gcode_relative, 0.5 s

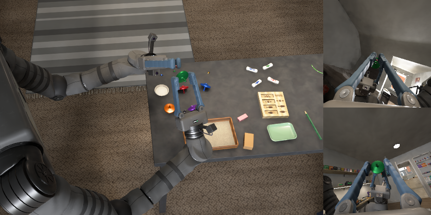R 572 -73 323, 11 67 74, 99 -2 -14, 43. L 577 -7 328, 19 -75 63, -94 5 34, 6. Camera 154 -674 1235, 28 49 -83, 88 -48 1

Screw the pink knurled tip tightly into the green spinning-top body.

T1 G91 G1 X0.0 Y0.0 Z0.0 A0.0 B0.0 C0.0 S33.5
T2 G91 G1 X-1.2 Y-8.6 Z-2.1 A-0.1 B0.1 C0.1 S0.0
